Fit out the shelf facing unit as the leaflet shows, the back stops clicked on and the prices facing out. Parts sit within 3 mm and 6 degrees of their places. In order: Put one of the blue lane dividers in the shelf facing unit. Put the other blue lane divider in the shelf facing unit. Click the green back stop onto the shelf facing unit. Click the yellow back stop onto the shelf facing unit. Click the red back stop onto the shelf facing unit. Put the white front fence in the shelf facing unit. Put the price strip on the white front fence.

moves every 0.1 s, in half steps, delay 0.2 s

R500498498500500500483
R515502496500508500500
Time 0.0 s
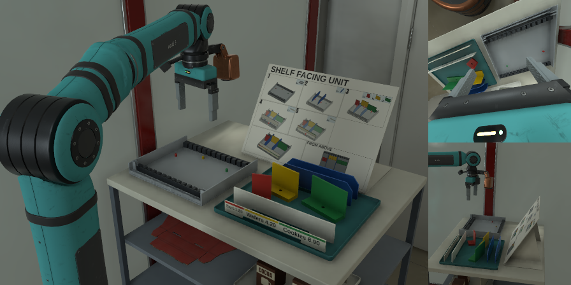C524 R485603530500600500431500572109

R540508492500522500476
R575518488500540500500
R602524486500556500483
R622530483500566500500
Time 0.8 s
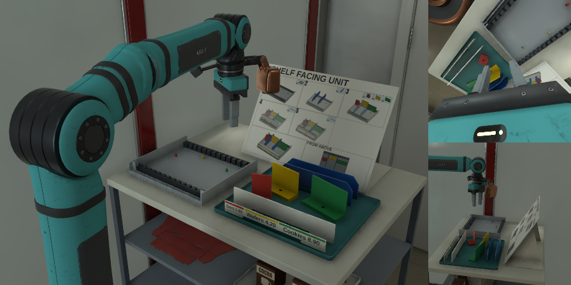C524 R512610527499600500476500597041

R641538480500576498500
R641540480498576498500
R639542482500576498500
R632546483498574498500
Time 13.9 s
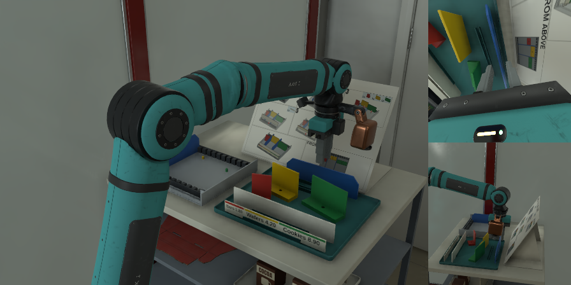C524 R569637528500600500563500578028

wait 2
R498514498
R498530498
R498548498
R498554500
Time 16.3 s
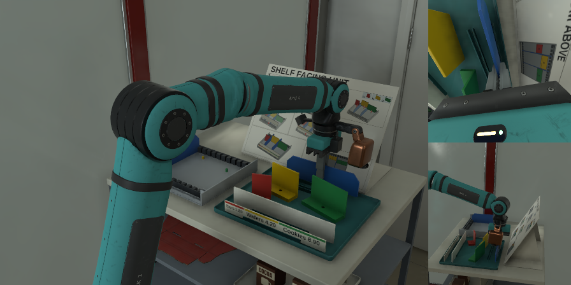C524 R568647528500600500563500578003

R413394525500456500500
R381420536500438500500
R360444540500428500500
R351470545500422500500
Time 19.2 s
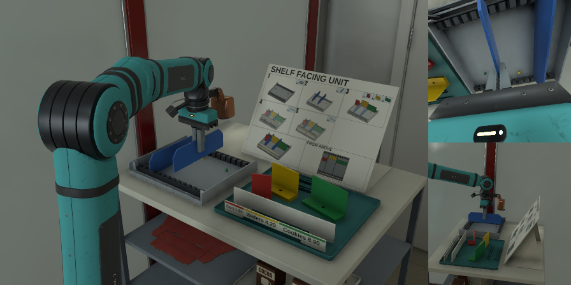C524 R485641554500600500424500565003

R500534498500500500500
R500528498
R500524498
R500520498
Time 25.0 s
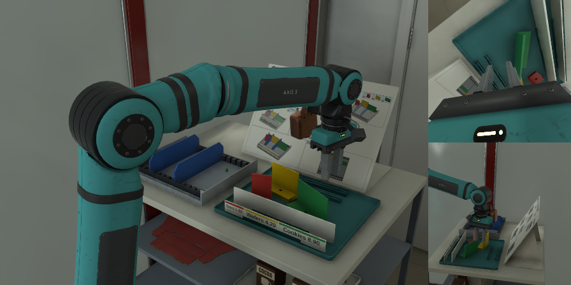C524 R567635501500600500419500442028

R448478473500518500500
R444480471500520500500
R451492476500518500500
R462504482500512500500
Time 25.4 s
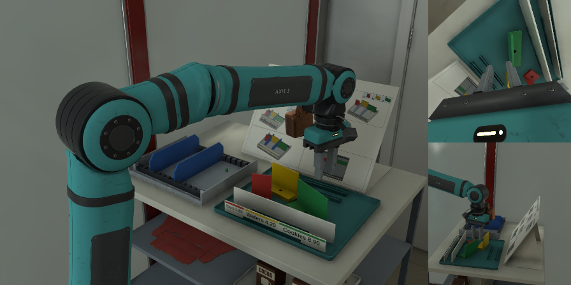C524 R559632497500600500413500450028

R478514488500508500500
R489516494
R494512497
hold
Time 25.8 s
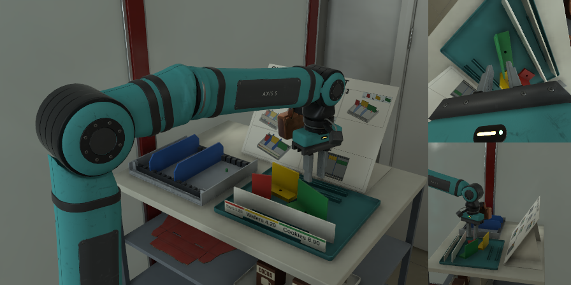C524 R556634496500600500411500454028

hold
hold
R498530498
R500560498
R500576498
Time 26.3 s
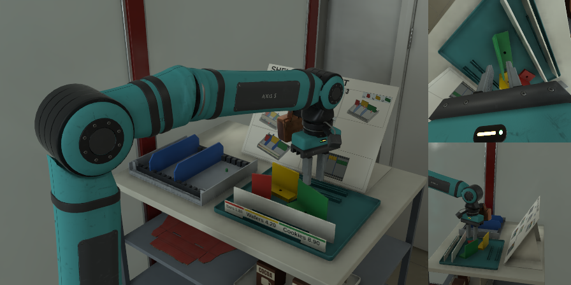C524 R556636496500600500411500454028

R500564500
R498540500
hold
R498506500
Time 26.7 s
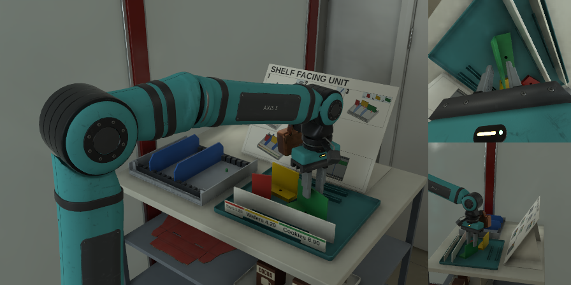C524 R556647495500600500411500454028

hold
R498498500500500500472
hold
hold
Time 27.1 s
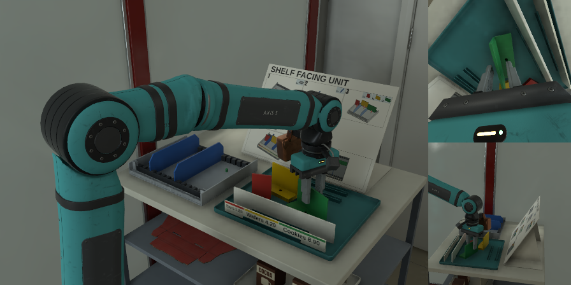C524 R556648496500600500411500454027

hold
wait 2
R498472498
R496444499500502500500
R491408507500512500500
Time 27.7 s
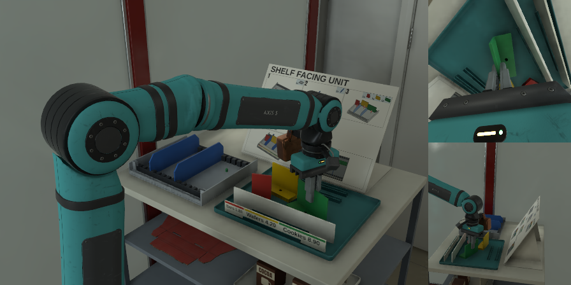C524 R556648496500600500411500454004

R481390517500524500500
R469382531500546500500
R455390543500564500500
R445408552500576500500
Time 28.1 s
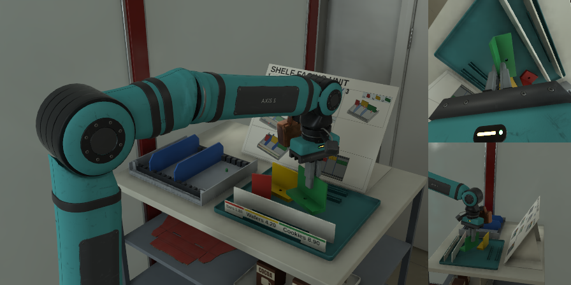C524 R554634497500600500408500462004

R443426556500580500500
R442442558500582500500
R443452556502582500500
R443458556502582500500
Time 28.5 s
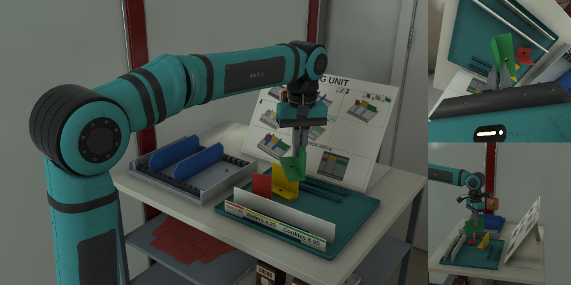C524 R544617507500600499401500512004

R443462556502582500500
R442468558500582500500
R442472558500582500500
R443476556500582500500
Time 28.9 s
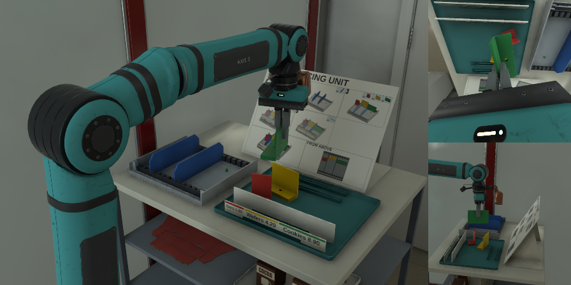C524 R536611516500600500415500552004

R441476553502582500500
R441480553502582500500
R443484556502582500500
R443490556500582502500
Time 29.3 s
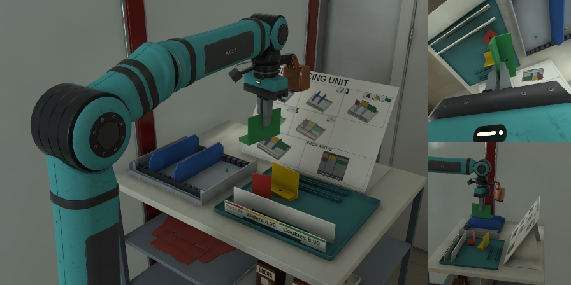C524 R525607527500600500455500589004

R442496558500582502500
R443500556500582502500
R443508556500582500500
R443522554502582500500
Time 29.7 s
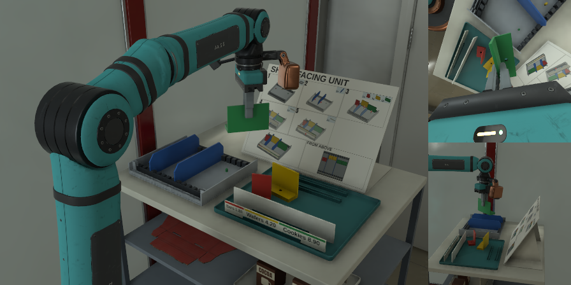C524 R515607537500600500502500600004

R445540554502582500500
R450566549502574500500
R457586542500564502500
R469594528500544500500
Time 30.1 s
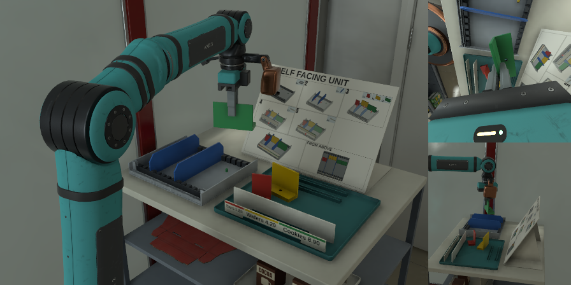C524 R507611546500600500543500590004

R483584516500526500500
R493554503
R498524500
R498504498
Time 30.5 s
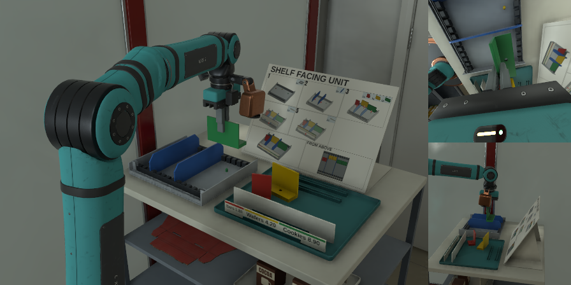C524 R502627551500600500565500576004

hold
hold
hold
hold
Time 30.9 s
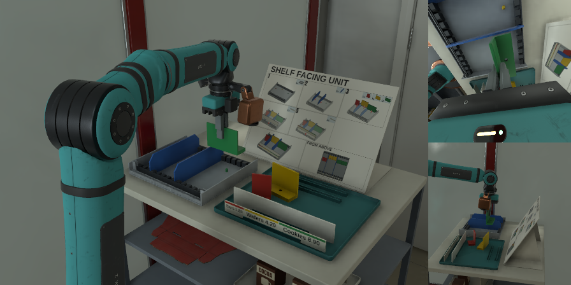C524 R501629551500600500565500576004

R503496496
R503496494
hold
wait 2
R500524498
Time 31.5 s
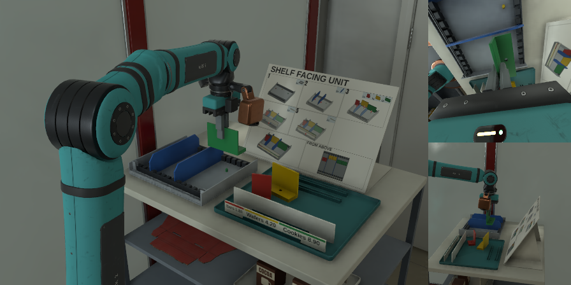C524 R502629550500600500565500576004

R500552498
R500576498
R501578496
R499566496
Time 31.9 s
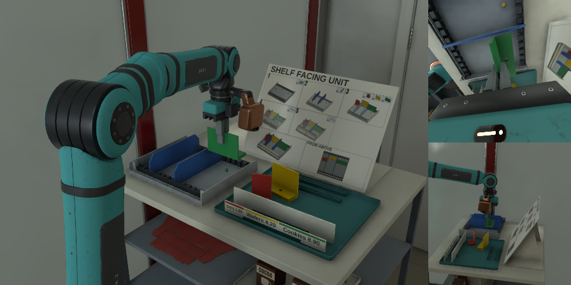C524 R502636551500600500565500576004

R499548496
R498534498
R500528498
R500526498
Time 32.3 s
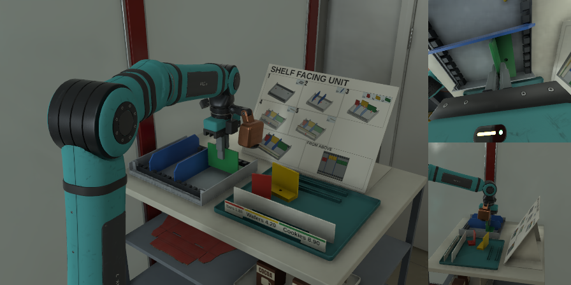C524 R502646550500600500565500576004

R501522496
hold
hold
R501512496
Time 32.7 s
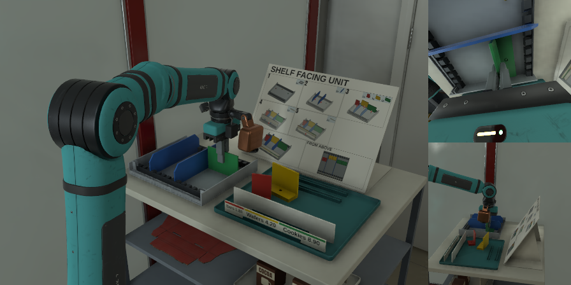C524 R502648551500600501565499576004

R501502496
R501496496
R501490496
R501488496500500500500
hold
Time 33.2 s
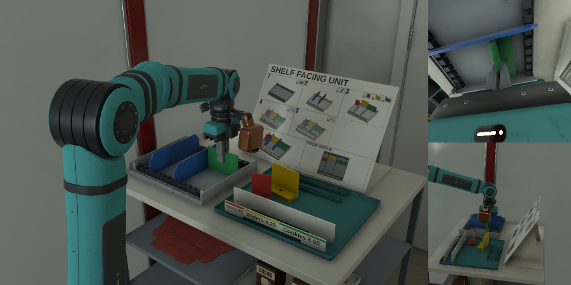C524 R502648551500600500565500576004

hold
R501492496500500500524
R501496496
hold
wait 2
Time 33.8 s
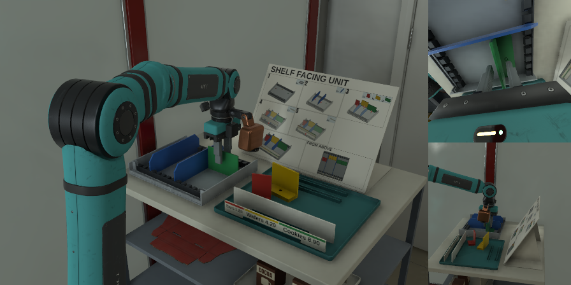C524 R502648550500600500565500576028

hold
R498498498
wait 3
R501472496
R505446493
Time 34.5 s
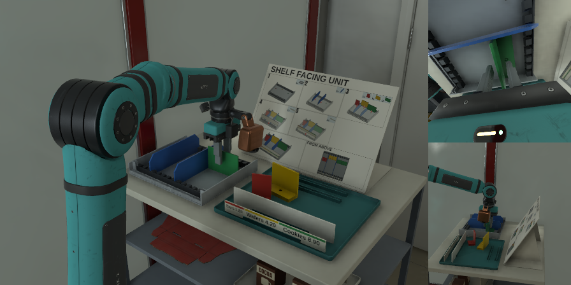C524 R502648550500600500565500576028

R516422486500502500500
R532416477
R559426461500506500500
R582438444500508500500
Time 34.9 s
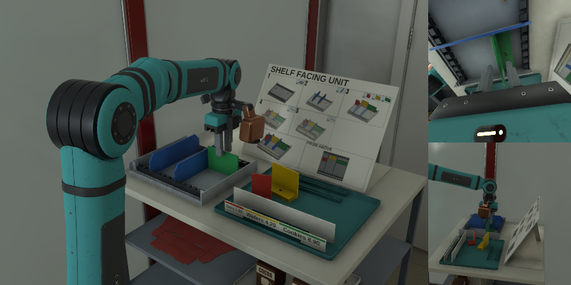C524 R505636548500600500566500575028

R602458431500510500500
R612478423500512500500
R618494422500512500500
R618504422500512498500
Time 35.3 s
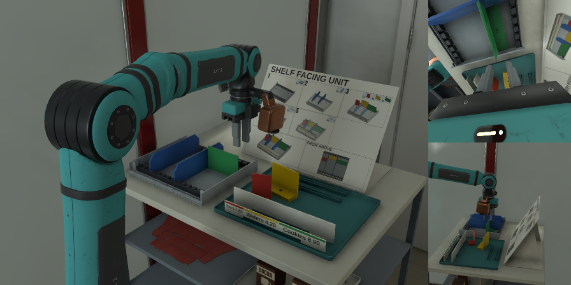C524 R520629539499600500569500572028

R609514428498510498500
R593522438498508498500
R564526455498506498500
R537524473
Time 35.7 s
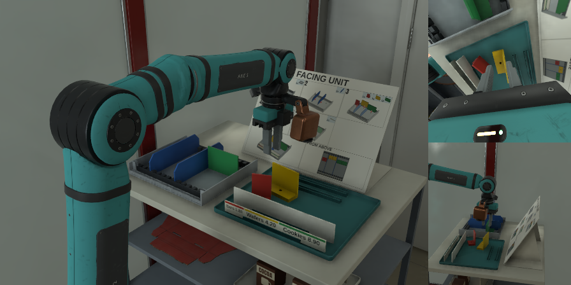C524 R538631527499600500574500568028

R514514488
hold
R500500498500500500500
hold
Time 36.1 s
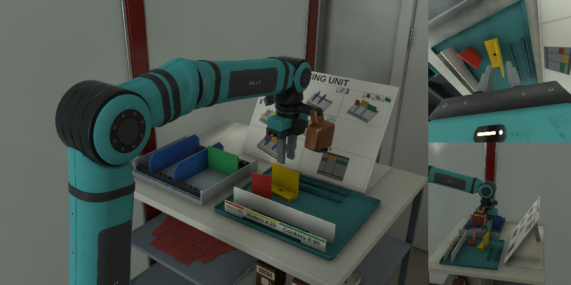C524 R543635523500600500575500566028

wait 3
R498498500
R498498502
hold
hold
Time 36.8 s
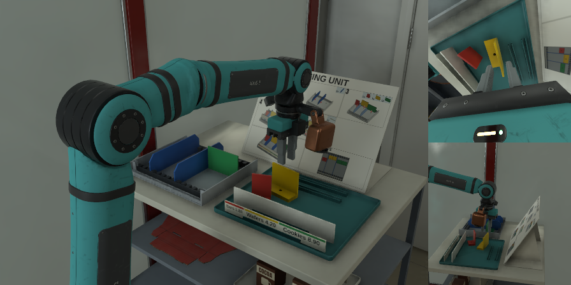C524 R543635524500600500575500566028

hold
R498528498
R498558498
R498574500
R498566500
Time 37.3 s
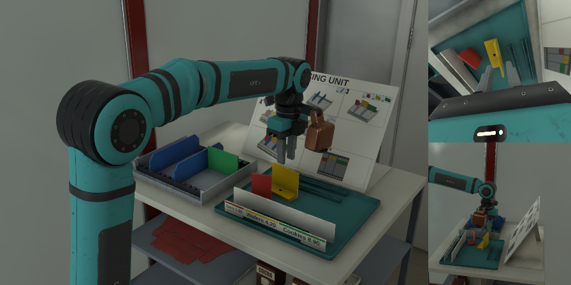C524 R543639524500600500575500566028

R498540498
R498520498
hold
hold
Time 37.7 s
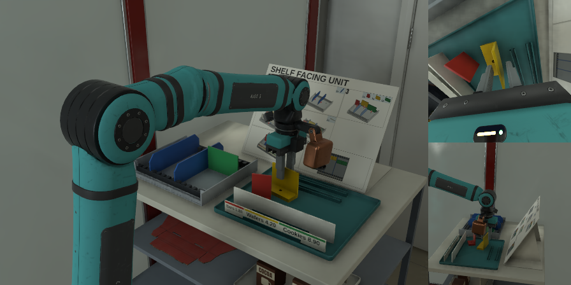C524 R543648524500600500575501566028

R498500498500500500472
hold
hold
hold
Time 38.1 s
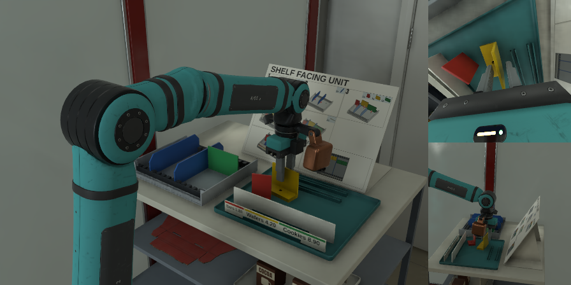C524 R543648524500600500575501566004

R500498500
hold
hold
R498472498
R496446499500496500500
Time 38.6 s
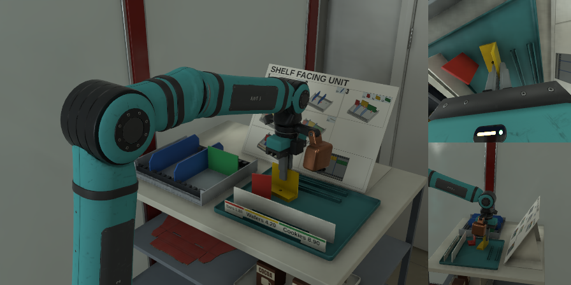C524 R543648524500600500575501566004

R487414506500484500500
R477400515500466500500
R463406527500446500500
R454420533500430500500
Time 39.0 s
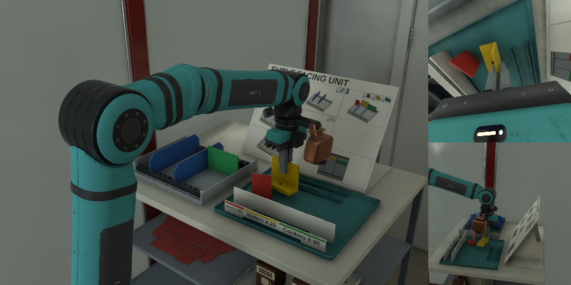C524 R541637525500600499569501572004

R449440539500422500500
R449454540502420500500
R449466540502420500500
R447472540502420500500
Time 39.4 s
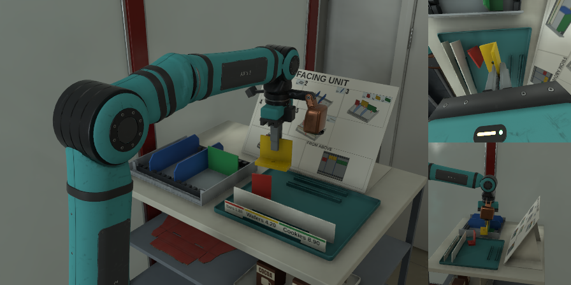C524 R535626530500600499538501593004

R447476540500418500500
R447478540500418500500
R449480540500418502500
R449482540502420502500
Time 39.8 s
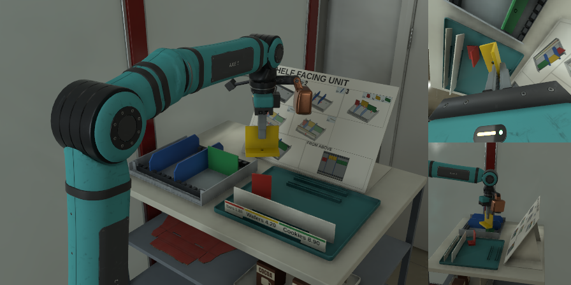C524 R526622538501600499490501600004

R449482540502420502500
R447482540502420500500
R447480540500418500500
R447482540500418500500
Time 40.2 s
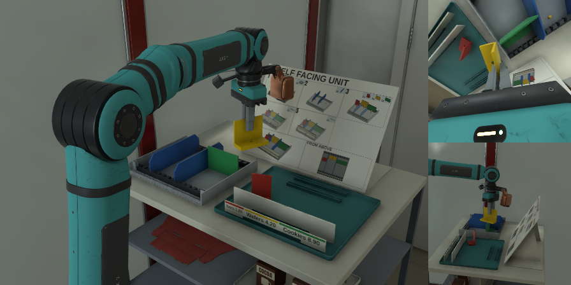C524 R517619545500600500445500583004

R449482540500418500500
R449482540502420502500
R449482539502420502500
R449482539502420502500
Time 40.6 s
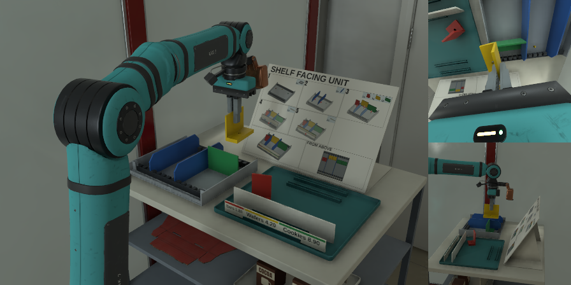C524 R507616553501600500409501542004

R449482539500418500500
R447486540500418500500
R449492540500418500500
R449496539500420502500
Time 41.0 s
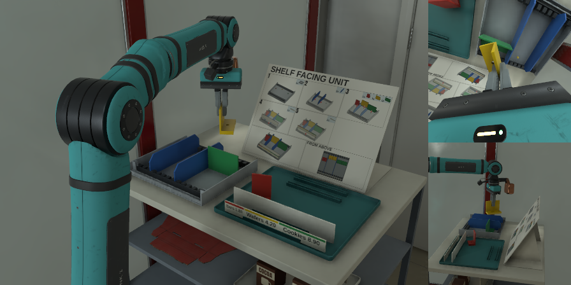C524 R498614561501600500400501494004

R449506539500420502500
R449518539500422502500
R454538535502428500500
R461554528502438500500
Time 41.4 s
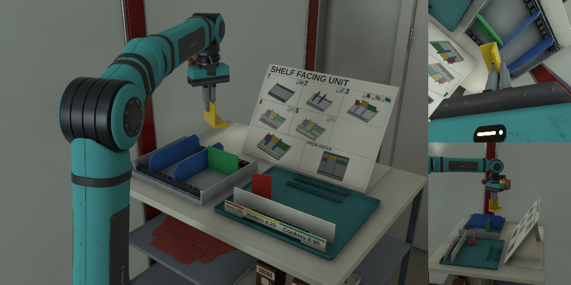C524 R491614567500600499411500454004

R473566518502456500500
R482568511500474502500
R491548505500488502500
R498524500
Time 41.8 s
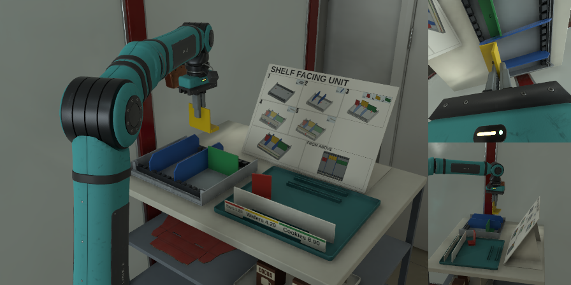C524 R484625572500600500434500425004

hold
hold
hold
hold
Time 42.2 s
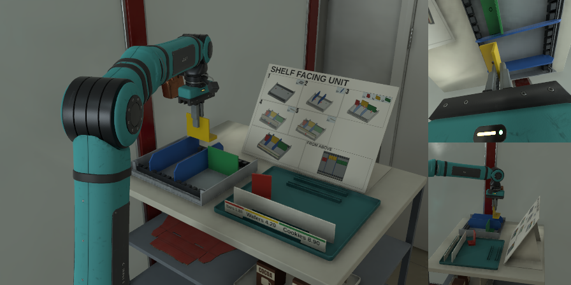C524 R484629573499600500435499424004

hold
hold
R501496496
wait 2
R501524496
R501552496502500498500
R500576498
R500578498
